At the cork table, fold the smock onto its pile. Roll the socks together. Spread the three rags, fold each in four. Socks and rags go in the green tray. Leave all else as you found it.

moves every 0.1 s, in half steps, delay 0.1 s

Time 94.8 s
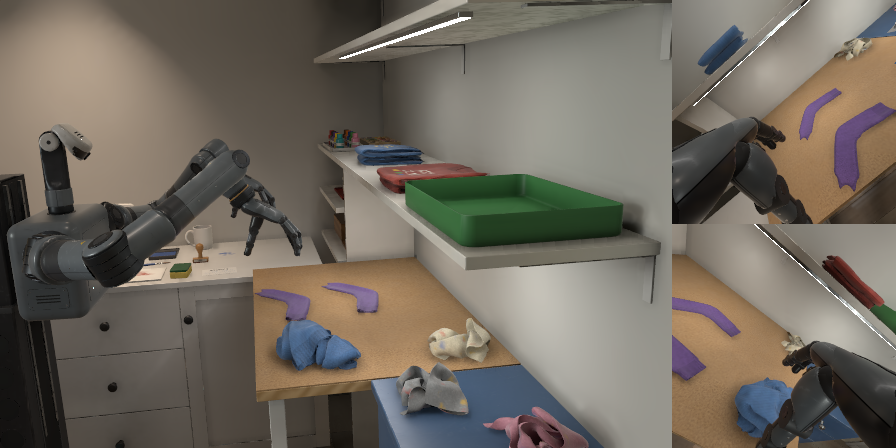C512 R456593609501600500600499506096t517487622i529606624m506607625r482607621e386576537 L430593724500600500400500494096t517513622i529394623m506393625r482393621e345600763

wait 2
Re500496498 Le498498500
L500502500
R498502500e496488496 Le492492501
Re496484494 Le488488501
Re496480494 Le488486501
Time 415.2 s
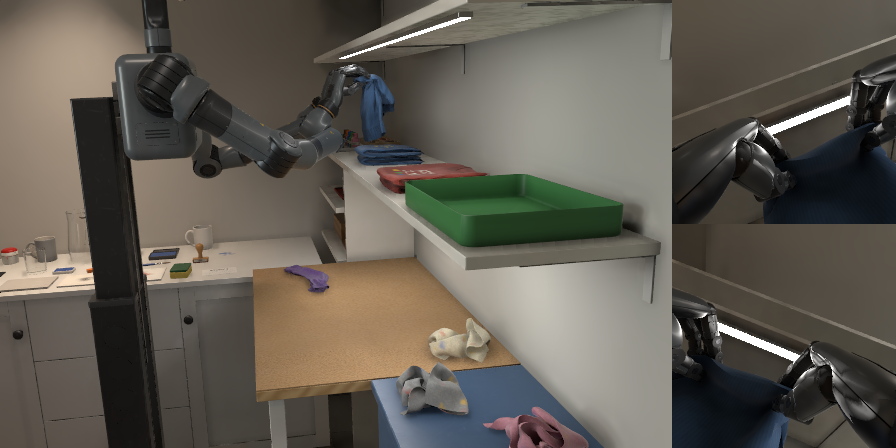C512 R520493715589482542484402492003t516534624i524553626m506553626r487548622e462536611 L517491746596483477517599496006t516467624i524444626m506446627r487450622e394553746

hold
hold
hold
hold
hold
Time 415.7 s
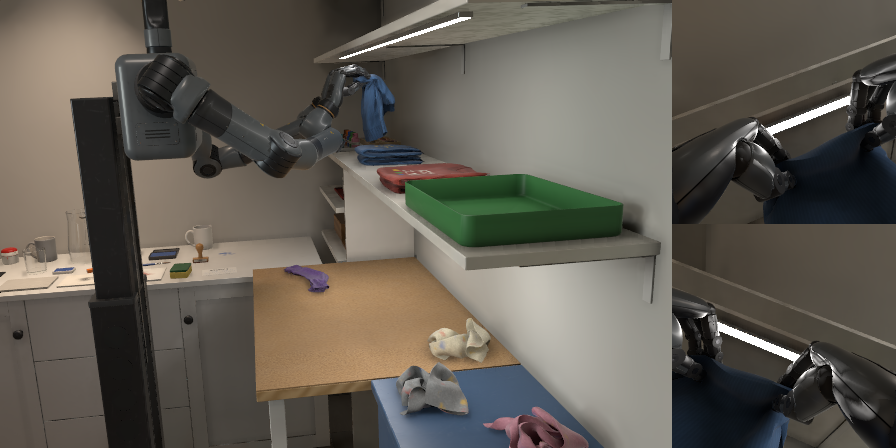C512 R520493715589482542484402492003t516534624i524553626m506553626r487548622e462536611 L517491746596483477517599496006t516467624i524444626m506446627r487450622e394553746

hold
hold
hold
hold
hold
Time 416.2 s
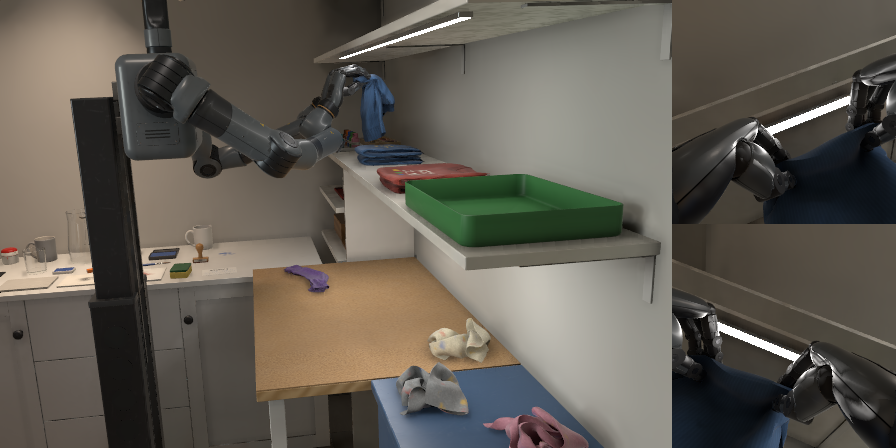C512 R520493715589482542484402492003t516534624i524553626m506553626r487548622e462536611 L517491746596483477517599496006t516467624i524444626m506446627r487450622e394553746

hold
hold
hold
hold
hold
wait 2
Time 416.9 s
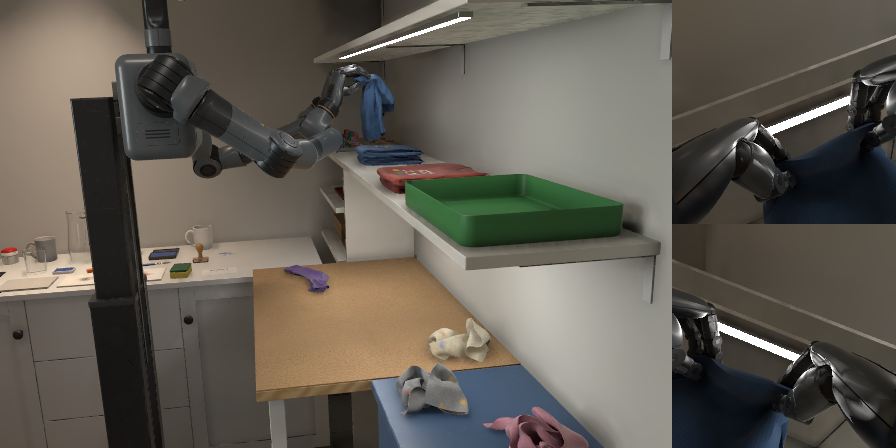C512 R520493715589482542484402492003t516534624i524553626m506553626r487548622e462536611 L517491746596483477517599496006t516467624i524444626m506446627r487450622e394553746

hold
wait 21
Lt505465485
hold
R504500500 L504500500
R508500501 L508500501
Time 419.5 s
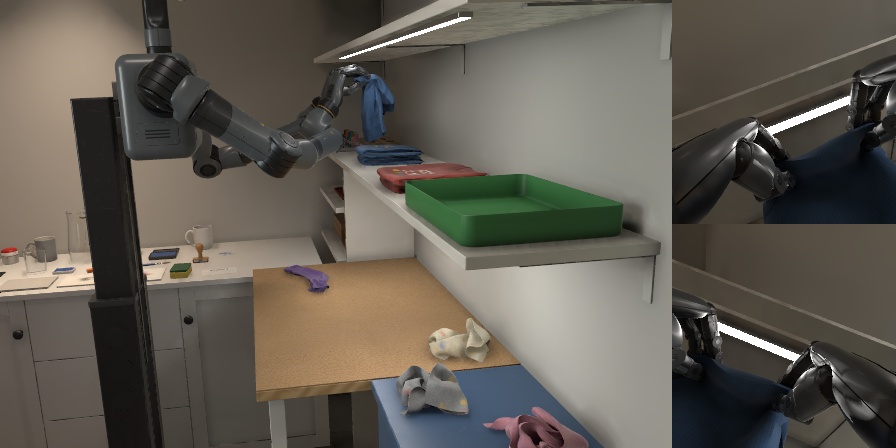C512 R520493715589482542484402492003t516534624i524553626m506553626r487548622e462536611 L517491746596483477517599496006t516467624i524444626m506446627r487450622e394553746

R514498499 L512498501
R518500499 L518498501
R522500501 L524500502
R528500502 L528500502
R530500502 L528500502
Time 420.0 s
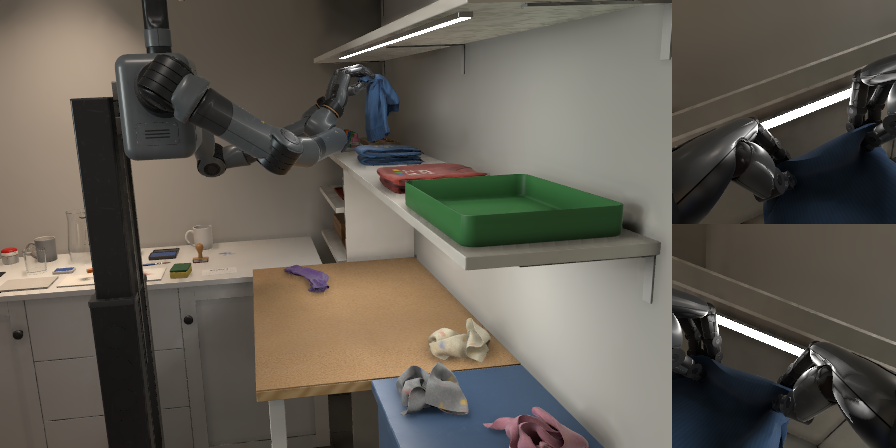C512 R524493716589482542484402492003t516534624i524553626m506553626r487548622e464534612 L522491746596483477517598496006t516467624i524444626m506446627r487450622e398553747

R530500502 L528500502
R528498500 L528500502
R528500500 L528500502
R528500502 L528500502
R528498502 L528500502
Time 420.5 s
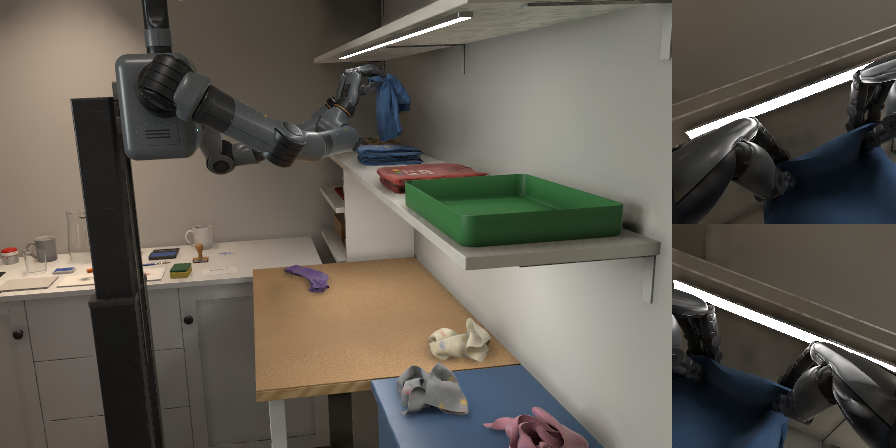C512 R533493716589482542484402492003t516534624i524553626m506553626r487548622e466530614 L530491747596483477517598496006t516467624i524444626m506446627r487450622e406551747

R528500502 L528500502
R528500502 L528500502
R528500500 L528500502500498500500
R528500500 L528500500
R528502500 L528502500
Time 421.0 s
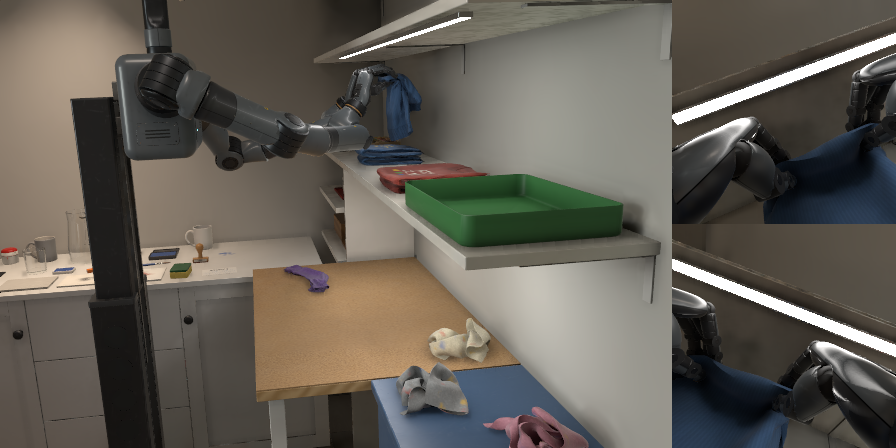C512 R541493717589482542484402492003t516534624i524553626m506553626r487548622e467525618 L538491748596483477517598496006t516467624i524444626m506446627r487450622e413548747

R528502502498500502500 L528504502
R526508502496500506500 L526508502502500504500
R522514501495500508500 L522514501503500510500
R514520499495500512500 L512518501503500514500
R504520498493500514500 L504520500503500516500
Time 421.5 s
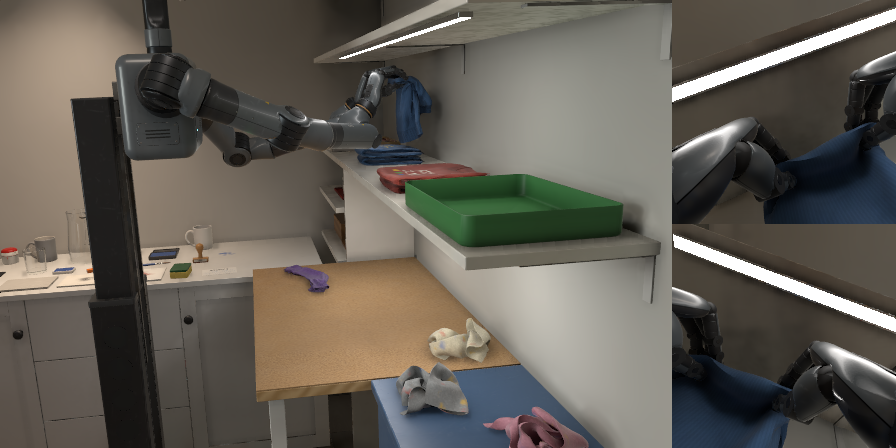C512 R549495717589486542488401494003t516534624i524553626m506553626r487548622e468522621 L546494748596486477513599497006t516467624i524444626m506446627r487450622e419545747

R498520498493500516500 L498522500505500516500
R492520497493500516500 L492520499505500516500
R488518499493500514500 L488516499503500514500
R488514499495500512500 L488514499503500512500
R490510497495500508500 L490510499503500510500
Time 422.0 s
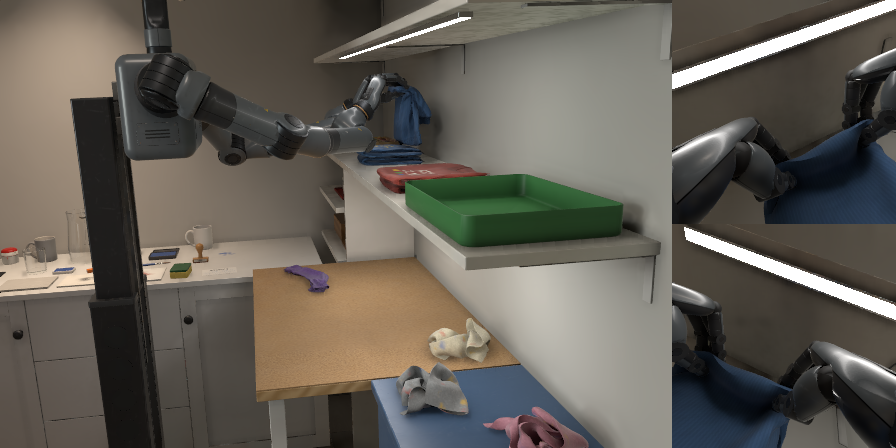C512 R548501717590502543502400501003t516534624i524553626m506553626r487548622e466527617 L545500748597502477498600500006t516467624i524444626m506446627r487450622e414545750

R490506497496500504500 L492506499502500506500
R494502498 L494502500
hold
hold
hold
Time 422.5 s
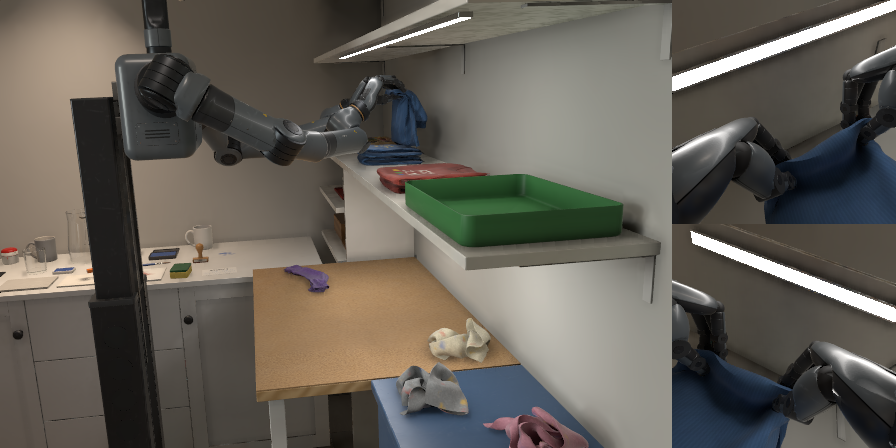C512 R547503717590506543506400503003t516534624i524553626m506553626r487548622e465530615 L543502748597507477493600502006t516468624i524445626m506446627r487450622e411545751

hold
hold
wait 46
R500496500 L500496500
R500492500502500498500 L500492500500500498500
R500488498502500496500 L500488500498500496500
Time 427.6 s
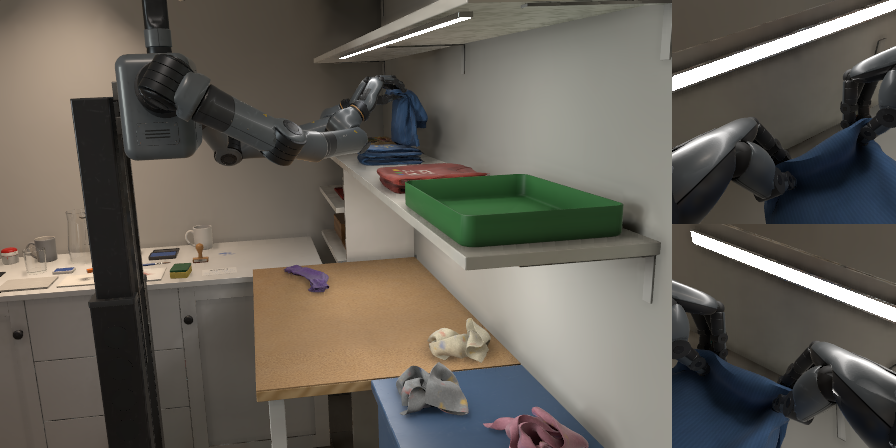C512 R547503717590506543506400503003t516534624i524553626m506553626r487548622e465529615 L544502748597507477493600502006t516468624i524445626m506446627r487450622e411545751

R500486498502500496500 L502484498498500494500
R502480498502500494500 L504480498498500494500
R504478496504500494500 L504478496499500492500
R508478497504500494500 L506478496499500492500
R510478497502500494500 L510478497498500494500
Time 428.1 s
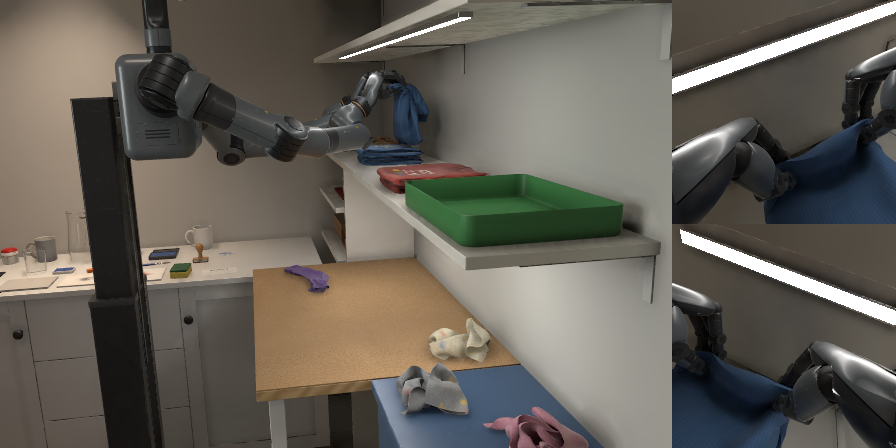C512 R547499717590501543501400500003t516534624i524553626m506553626r487548622e467527616 L544497747597501477499600500006t516467624i524444626m506446627r487450622e414545750

R512482497502500494500 L514482497498500496500
R516486495 L516486495500500496500
R520492495 L520492495
R522496496 L522498496500500500500
R522500496 L522498496500500502500
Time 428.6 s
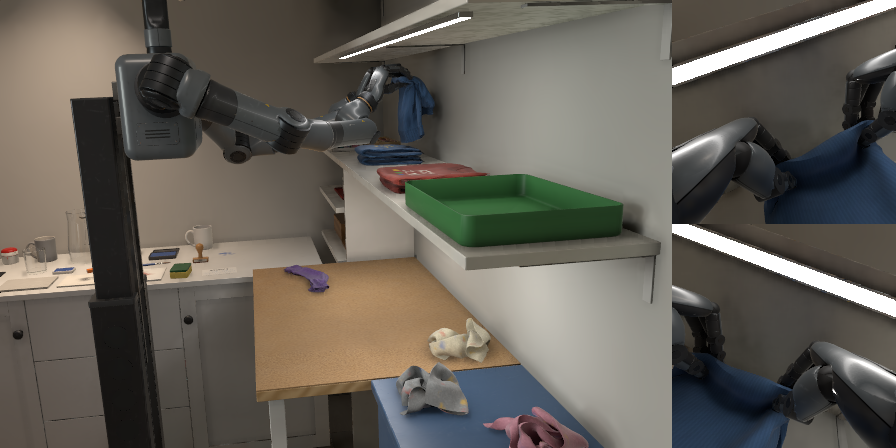C512 R552494716590497543498400498003t516534624i524553626m506553626r487548622e468523618 L549493747597497477503600499006t516467624i524444626m506446627r487450622e419543749

R522500496498500502500 L522498496
R520502495496500506500 L520500497502500504500
R516502495495500508500 L516504497501500508500
R508510497497500508500 L506510496501500510500
R500518498497500508500 L498518498503500508500
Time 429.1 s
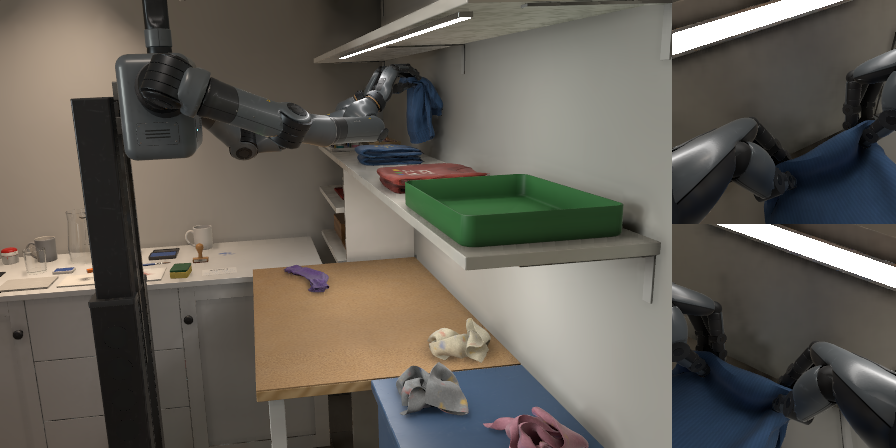C512 R558495715590502543502400501003t516534624i524553626m506553626r487548622e469520618 L555493746597501476499600500006t516467624i524444626m506446627r487450622e424540749

R494522500496500506500 L496522500503500508500
R494520500496500506500 L496522502501500508500
R496518500498500506500 L496518500502500506500
R498516498498500504500 L496516500502500504500
R498512498498500504500 L498512500
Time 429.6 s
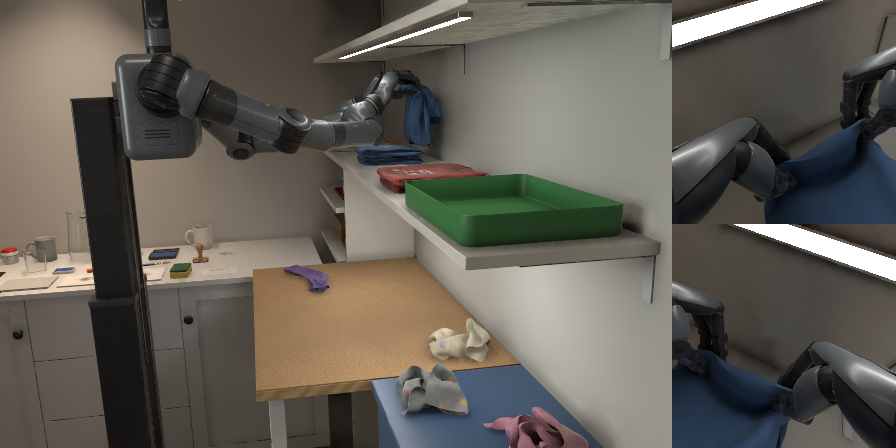C512 R557501715590509543508400503003t516534624i524553626m506553626r487548622e468523617 L554499745597509476492600502006t516468624i524445626m506446627r487450622e421541750

R498508498 L498508500500500502500
hold
L498500500
R498500500
hold
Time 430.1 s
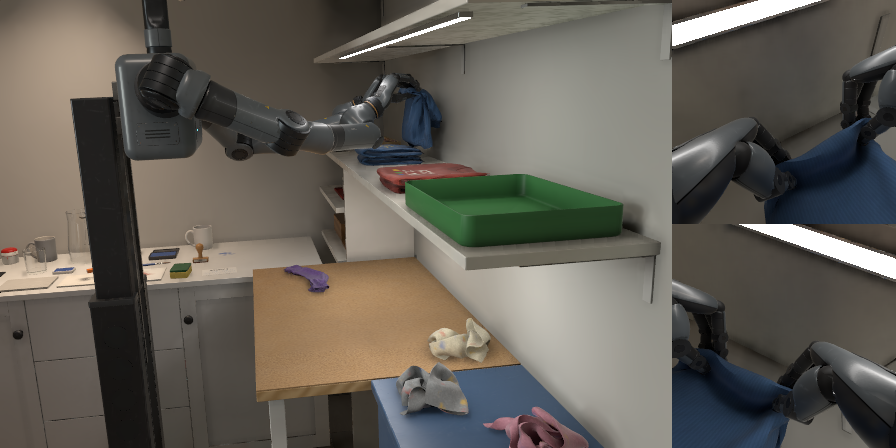C512 R557503715590511542510401504003t516534624i524553626m506553626r487548622e468524617 L554501746597510476490599502006t516468624i524445626m506446627r487450622e421541750

hold
hold
hold
hold
hold
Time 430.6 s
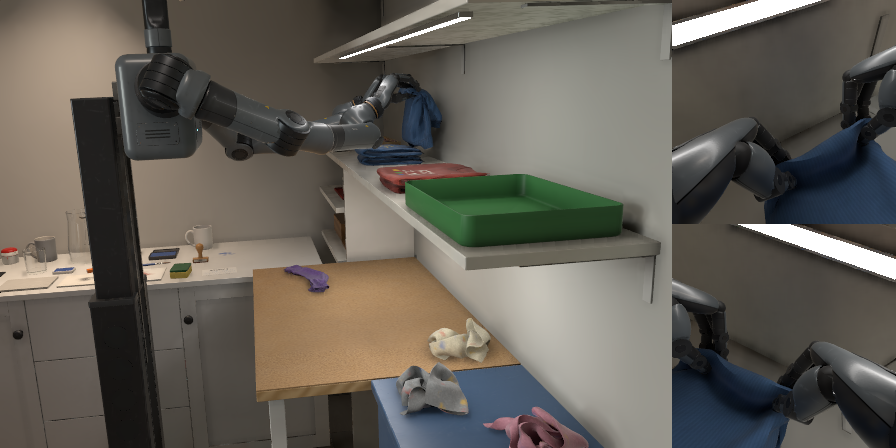C512 R557503715590511542510401504003t516534624i524553626m506553626r487548622e468524617 L554501746597510476490599502006t516467624i524444626m506446627r487450622e421541750

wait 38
R498502500500500502500 L498502500502500502500
R496506500498498504500 L496508498502500504500
R494512500498498506500 L494512498502500506500
R494516498498500506500 L492516499501500508500
R490520497495500508500 L490520499503500508500
R486522499495500510500 L486524499503500510500
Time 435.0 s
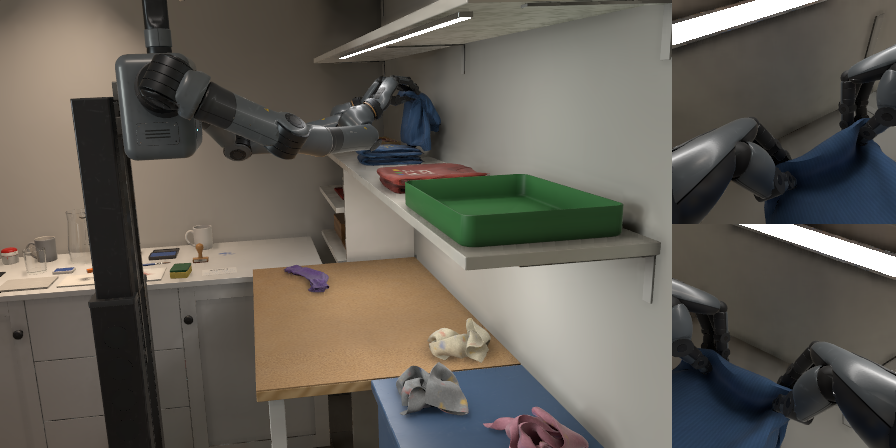C512 R556506715589515543514401506003t516534624i524553626m506553626r487548622e467526616 L553504745596515477486599503006t516468624i524445626m506446627r487450622e419541751

R484522499495500510500 L484522497503500510500
R480520499495500508500 L480520499503500510500
R478520497495500508500 L478518499501500508500
R476516496497500508500 L476516498501500508500
R474514498498500506500 L474514498501500508500
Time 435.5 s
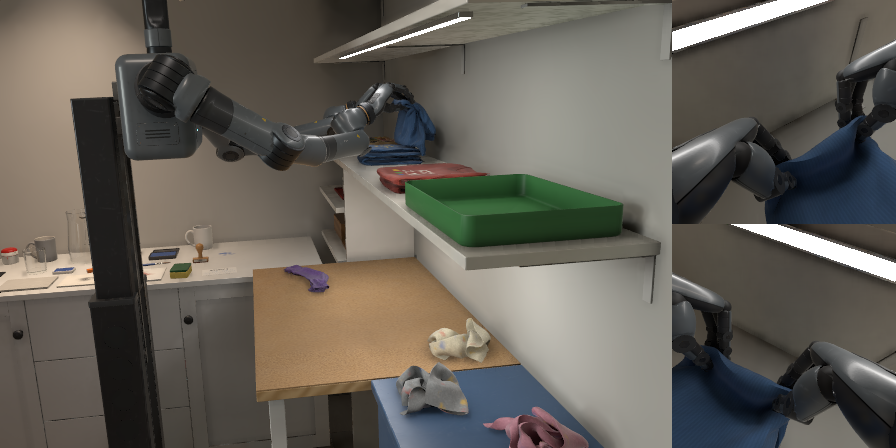C512 R552512715587524542522403510003t516534624i524553626m506553626r487548622e464533613 L549511745594524477477597506006t516468624i524445626m506446627r487450622e412542753

R474514498498500506500 L472512498502500506500
R474514496498500506500 L472514500502500504500
R474512496498500504500 L474514498502500504500
R474514498498500504500 L476514498502500506500
R474516498498500504500 L476516498502500506500
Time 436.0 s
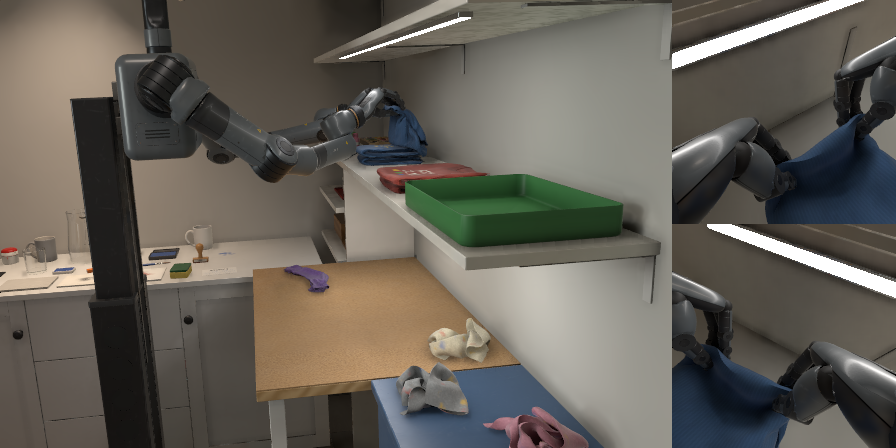C512 R545516714586530541527405513003t516534624i524553626m506553626r487548622e460539612 L541515744593530478471596507006t516468624i524445626m506446627r487450622e404544755

R476518498498500504500 L474516498502500504500
R476518498498500504500 L476516498502500504500
R476518498498500504500 L476518498502500504500
R476518498498500504500 L476520500502500504500
R476518498498500504500 L478520501502500504500
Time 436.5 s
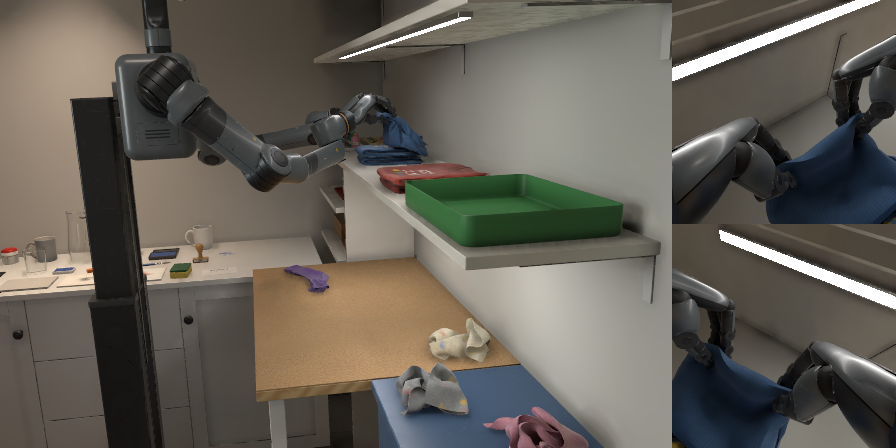C512 R538521714585534541531406514003t516534624i524553626m506553626r487548622e455544610 L535520744591534479467594508006t516468624i524445626m506446627r487450622e397545756

R476518498498500504500e491510491 L478518499502500504500
R478520499498500504500e501504486 L478518499500500504500
R478520499498500504500e499506488 L478518499500502504500
R480520497498500504500 L478520499502502504500
R478520499 L478522501502500504500
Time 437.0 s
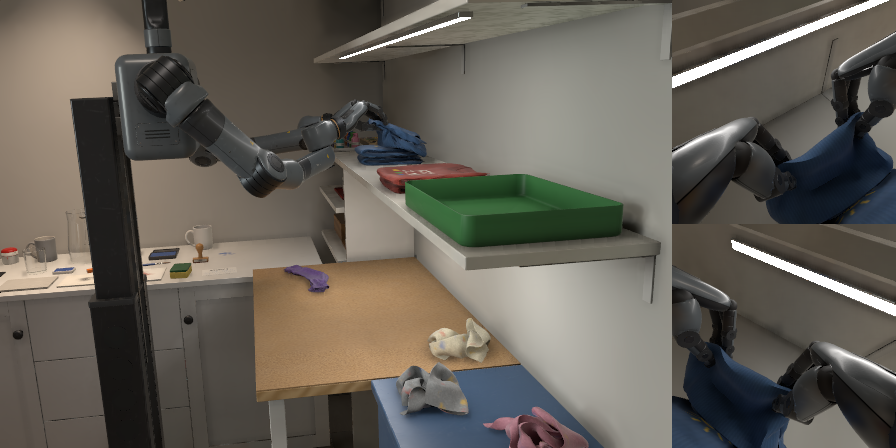C512 R532527714583538540534407516003t516534624i524553626m506553626r487548621e453547608 L529525744590538478463593509006t516468624i524445626m506446627r487450622e390545756

R478520499498500504500 L478520501
R478522499 L478520499502500502500
R478522499 L478522499502500504500
R480522499500500502500 L480522501
R482524499 L480524501
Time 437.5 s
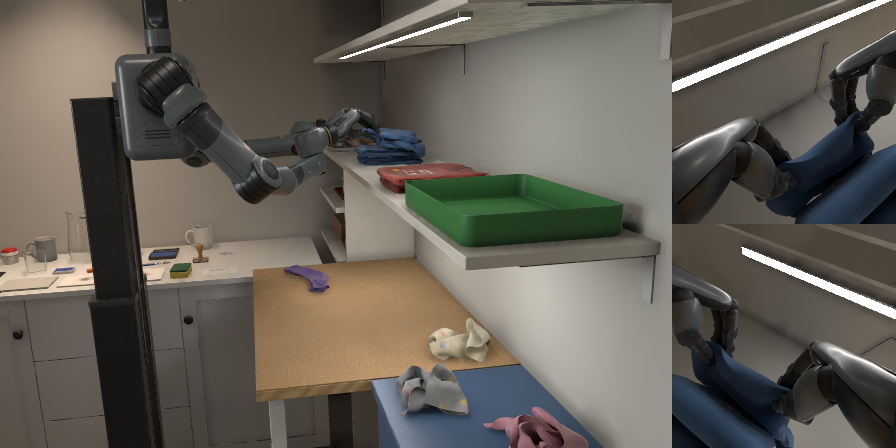C512 R526533713582540540536408517003t516534624i524553626m506553626r487548621e449551607 L523531744589541479461591510006t516468624i524445626m506446627r487450622e383546756

R482522499 L482522501
R484520499 L484520501
R486516499 L486516499
R490512499 L490514499
R492510499 L492510499
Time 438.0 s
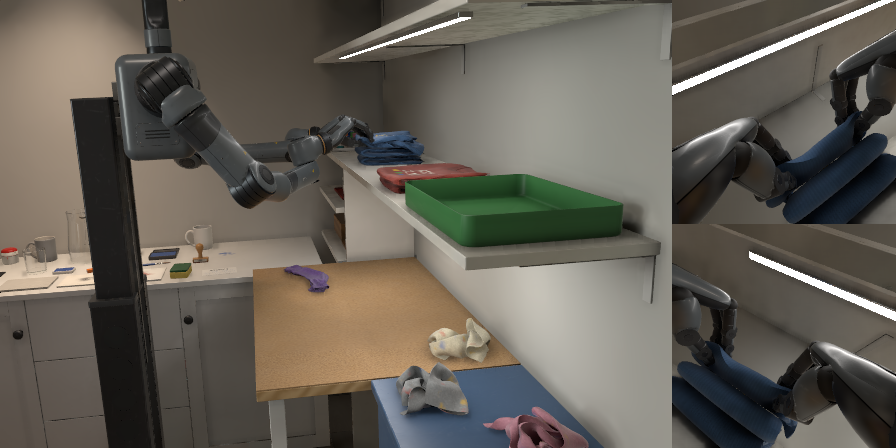C512 R522538713582541540537409517003t516534624i524553626m506553626r487548621e447553605 L518537744589541479460591510006t516468624i524445626m506446627r487450622e378546754

hold
hold
hold
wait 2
R498500500 L500504502
L498504502
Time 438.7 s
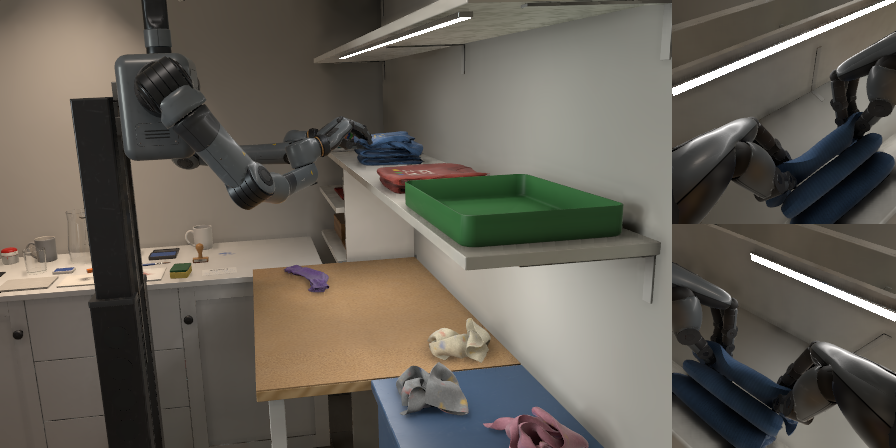C512 R520540713582541540537409517003t516534624i524553626m506553626r487548621e446553605 L517538744589541479461591510006t516468624i524445626m506446627r487450622e377547754

R494500502498500500500 L494504502
R492500501 L492504501
R490500501 L490504501
R490500501 L490504501
L492504501
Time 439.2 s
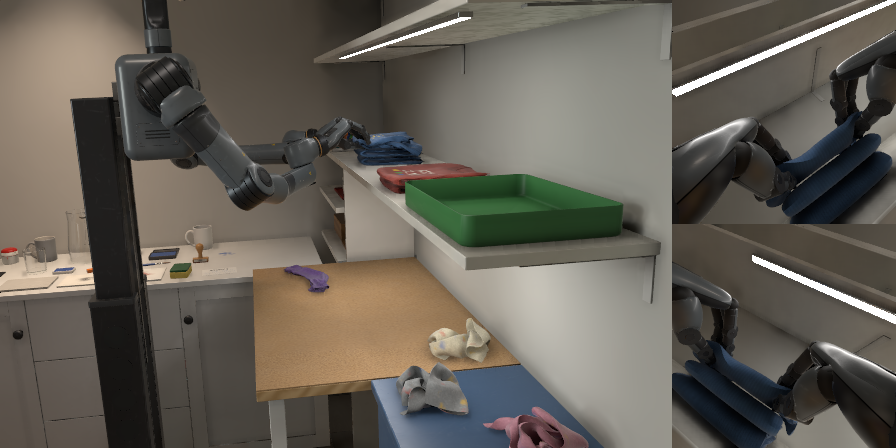C512 R519540713582541539537409518003t516534624i524553626m506553626r487548621e445554605 L516538744589541479461591510006t516468624i524445626m506446627r487450622e376546754

R496500500 L494504500498500502500
hold
hold
hold
R498498500t505534485i498478490m500488494r500500499 L498502502t505465485i498524490r500502499
R498496500500500498500t503524490i499487494m500495496r500506500 L498500502t503475490i499515494m500506495r500497500
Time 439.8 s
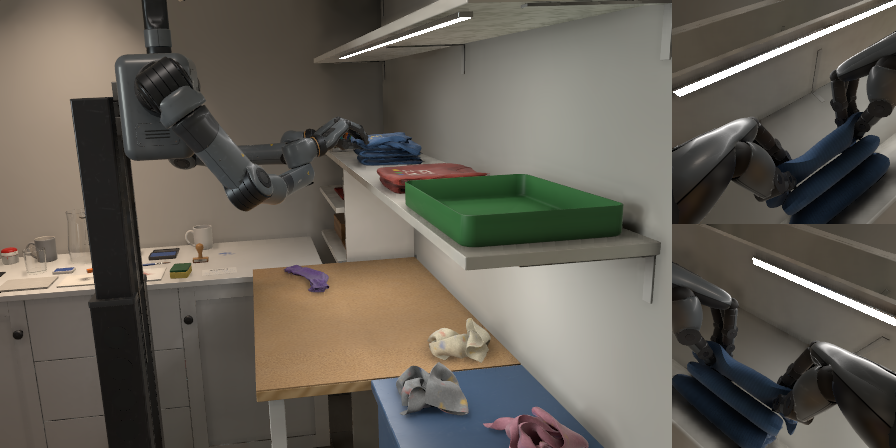C512 R518540713582541539537409518003t516534624i524553626m506553626r487548621e445554605 L515538744589541479460591509006t516468624i524445626m506446627r487450622e375546753

R498494500t501506497i500504500m500507499r499512500 L498498500t501493497i500499498m500494497r499486501
R498494500t500494499i501507498m500511499r499517501 L498496500t501504499i501488499m500490498r499484499
R496494500t500491500i501513499m500512499r499511500 L496496502502500500500t501505499i501488499m500488499r499487499
Rt500490500i501513498m500511499r499508500 L496494500t501506500i501488498m500490500r499493499
R498496500i501509499m500505500r500504499 L498494498t500505500i501493498m500495500
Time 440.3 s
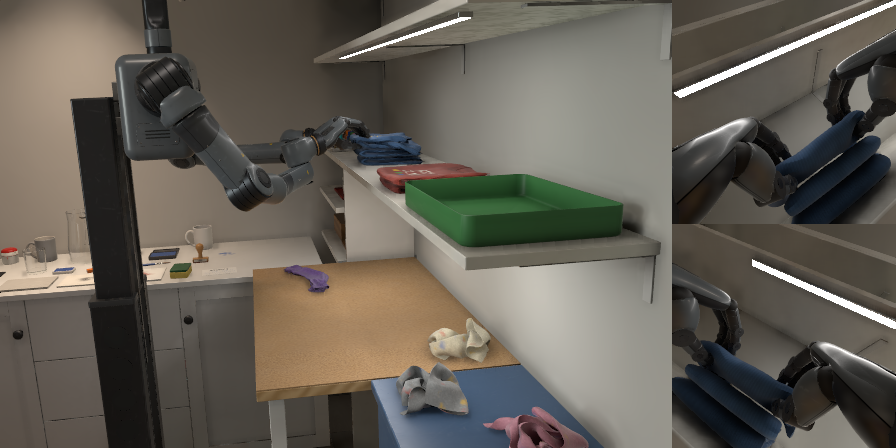C512 R517539713583540539536409518020t517528623i525564625m506565624r486564621e445554605 L514538744589541479460591510020t517471623i525434625m506435625r486434621e374546754

R498494500t500499500i500501500 L498494498t500504500i500499499m500499500r500499500
R498494500m500499501 L498496500t500503500i500502500m500502500
R498496500m500499500r500501500 L498496500t500496500i500500501m500501500r500502500
Lt501489498i500501500m500502499
Rt500501500i500499500 Lt501483497i500504499m500503499r500502500
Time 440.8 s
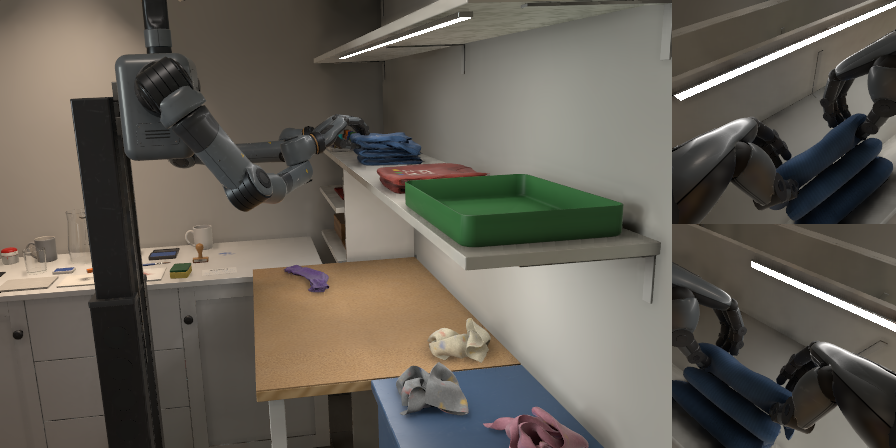C512 R517537713583540539536409518026t517526623i525568625m506568625r486567621e445554605 L513536744589541479460591510025t517474623i526431624m506433625r486433621e374546754

Lt501486497i500505499r500502500
Lt500493498
Lt500499500i500502500r500502500
Lt500502501i500501500m500501500r500502500
R498500498 Lt500503501i500499500
R494500498 L494500500t500503501r500502500
R490500499 L490500499
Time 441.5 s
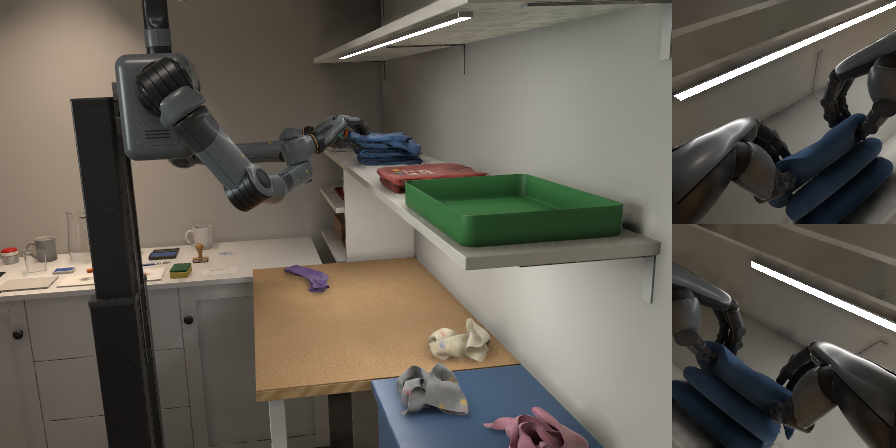C512 R517537713583540539536409518025t517526623i525567625m506567624r486567621e445554605 L513536744589541479460591510014t517465622i525433624m506435624r486437621e374546754

R484500499 L484498499t500502500
R478500499500502500500 L478498497t500501500
R472500496 L472498496t500501500i500499500
R468500498 L468498498m500500501
R466498498500500502500 L466496498
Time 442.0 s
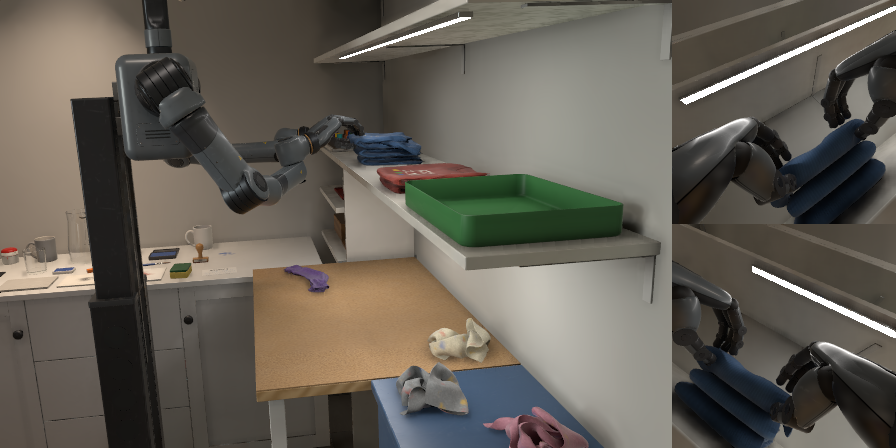C512 R512538713583540539536409518025t517526623i525567625m506567624r486567621e442556604 L509536743589541479460591510017t517468623i525432624m506435624r486438621e369545753

R466496498500500504500 L468496498500500502500t500506501i500501501m500498501r499494500
R470492498498500504500 L472492498500500504500m500498500
R484494499498500504500 L482492497
R496496500 L494496500500500502500i500501500
L502500500
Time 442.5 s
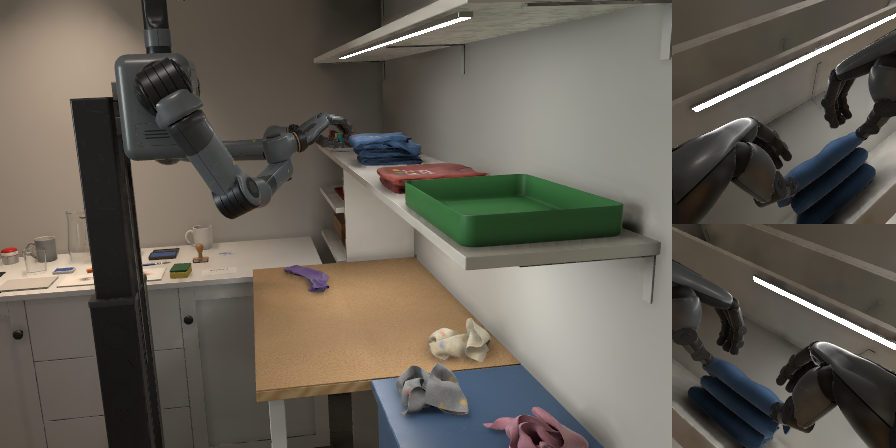C512 R504537712582543538539410519024t517526623i525567625m506567624r486567621e438559604 L501535743588543479458590510023t517473624i525432625m506433625r486433621e361542753

hold
R500500498500500502500t500496500i500505500m500504500r500505500 L500500500500500502500t500503500i500497500m500497500r500497500
R494496494498500506500t500492500i501508500m500508500r499508500 L494496504502500506500t500508500i501492500m500492500r499492500
R491492487495502510500 L487494507503498510500
R487490481493504514500e496502496 L481492511503498514500
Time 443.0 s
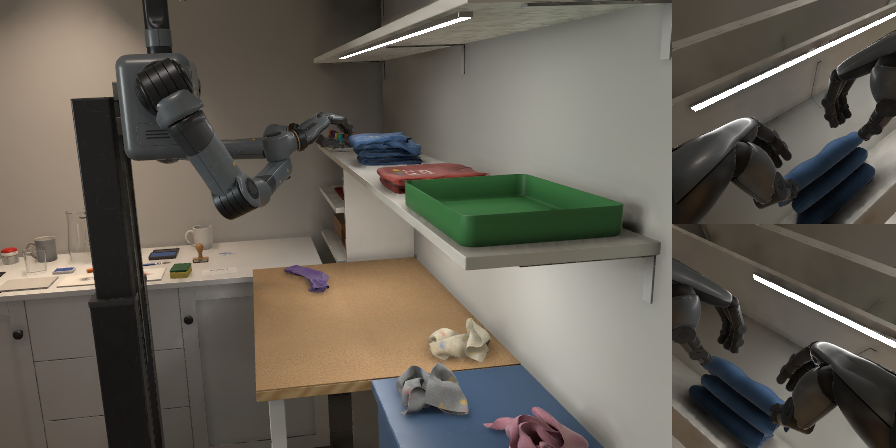C512 R504536712581546538541411519032t517523623i526571625m506571624r485571621e437559604 L501535743587545479456589510030t517476624i526430625m506430625r485429621e361540754

R486490475493504520500e507498492 L479488513503498520500r500499500
R484488469490506525500e508496495 L477488516506496526500
R480484465488506529500e510496499 L473486520508494531500
R478484464486506531500e516492503 L471484520506494532500
R478484464486506531500e520488507 L471484520506496532500
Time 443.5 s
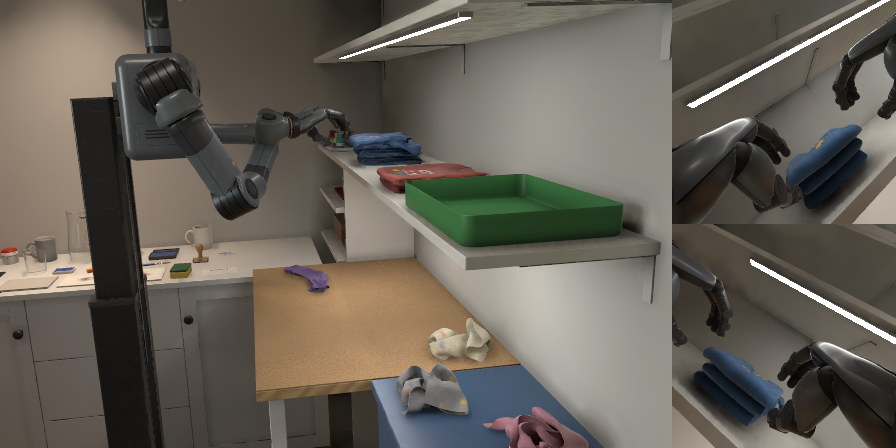C512 R499534704571564531559423524040t517519623i526575625m506575624r485575621e437559603 L494533748576564485438577512040t517481624i526425625m506425625r485425621e354525761

R478484462488506531500e521486509 L471484520508496533500
R480486465488506529500e525484512 L475486518506496530500
R484488469488506525500e527482510 L481488513504496526500
R488490475491504521500e528480508 L487490511504496522500e504422500
R491492481493504516500e524484506 L489492509505496516500e498470498
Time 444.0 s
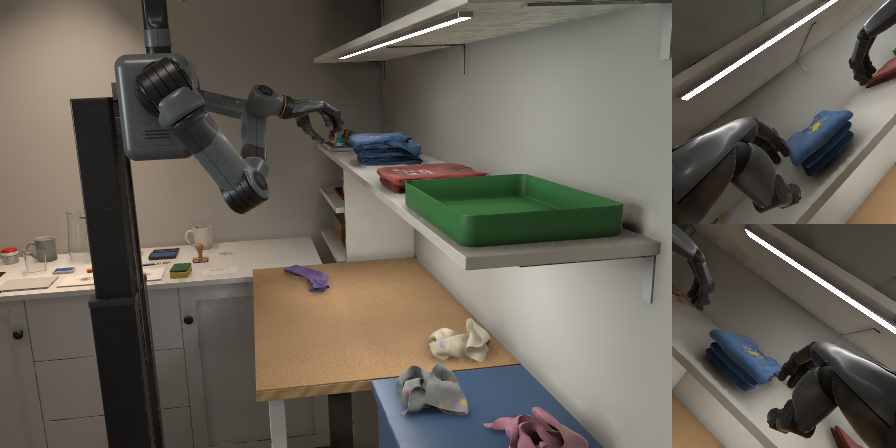C512 R493531695552584519579445528040t517519623i526575625m506575624r485575621e444555605 L486530753554583491418555513040t517481624i526425625m506425625r485425621e352491768

R493494487495502510500e516488505 L490496503503500512500e494502498
hold
R498496500498500502500
hold
hold
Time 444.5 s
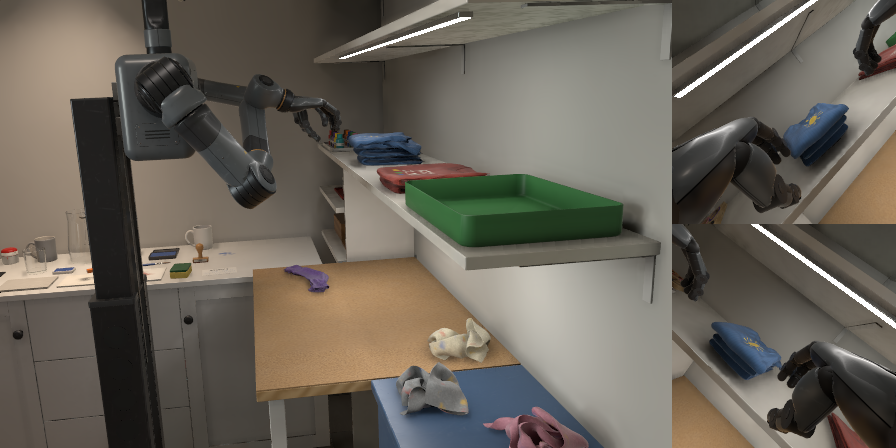C512 R491530691545588515584453528040t517519623i526575625m506575624r485575621e447553605 L484529754546588493413547514040t517481624i526425625m506425625r485425621e352488767

R508502497502498498500t500504500i500496500m500496500r500496500e507496488 L506500504t500495500i500505500m500504500r500504500
R515502493502496496500t500505500i500495500m500495500r500495500e516492477 L511500509500502498500t500494500i499506500m500505500r500505500e510502505
R523502490502494496500m500495500e514494471 L519502513498504494500t500494500i499506500m500505500r500505500e516506507
R531502490502490494500t500504500i500495500m500495500r500496500 L527502518498504494500t500495500i499506500m500505500r500505500e525500510
R541502487505488492500t500503500i500495500m500495500r500496500 L534502524498506494500t500495500i499506500m500505500r500505500e535488512
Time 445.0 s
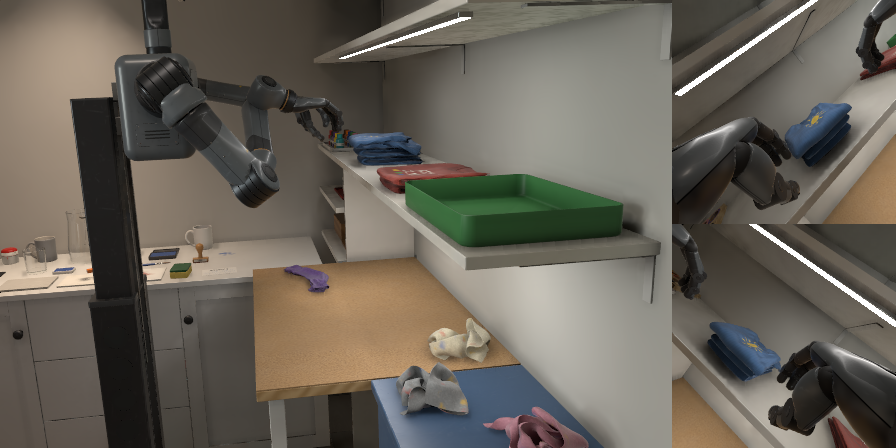C512 R494530690546587517582451530032t517523623i526571625m506571624r485571621e450552601 L486530756548587492414549514030t517476624i526430625m506430625r485429621e354489768

R547504485505486492500t500503500i500495500m500495500r500496500 L540500529499508492500t500496500i499506500m500505500r500505500e541484515
R549504485505486492500t500504500i500495500m500495500r500496500 L544500531499506490500t500496500i499506500m500505500r500505500e545492515
R549506485505486492500i500495500m500495500r500496500 L542502531499506490500t500495500i499506500m500505500r500505500e541516515
R549508487505486492500t500504500i500495500m500495500r500496500 L542504527499506492500t500495500i499507500m500505500r500505500e539540515
R549508491505488492500t500504500i500495500m500495500r500496500 L545502523499506492500t500495500i499507500m500505500r500505500
